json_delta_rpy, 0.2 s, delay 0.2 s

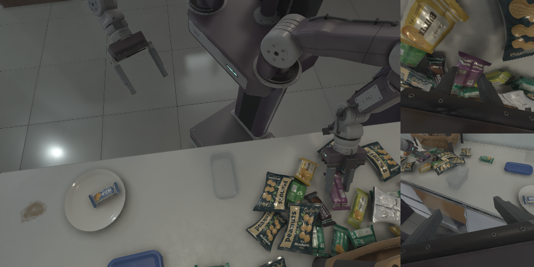R 400 -25 230, 0 81 -58, 98 10 14, 110. L 74 569 49, 32 55 -77, -86 50 0, 45. Camera 521 486 878, -21 -37 -91, -82 57 -4

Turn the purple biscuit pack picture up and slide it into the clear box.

{"right": {"position": {"x": 0.2, "y": -0.3, "z": -0.1}}, "left": {"position": {"x": -1.1, "y": -3.4, "z": 15.7}, "grip": 0.39}}
